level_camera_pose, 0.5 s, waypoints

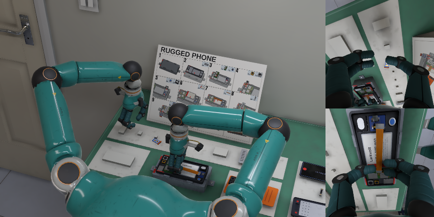R 30 1284 1223, 0 100 0, -35 0 -94, 15, tips 0 -17 129, 12 15 130, -12 16 130. L -130 1254 1419, -1 100 0, 64 1 77, 23, tips 0 20 130, 12 -19 131, -12 -20 131. Base. Camera 1331, -1 64 77, 100 2 0
R508821556500600500465500406015t500500500i500500500m500500500 L468814605499600500564501577023t500500500i500500500m500500500 B500500500

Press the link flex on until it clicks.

R515820558504599511466511407015t500501500
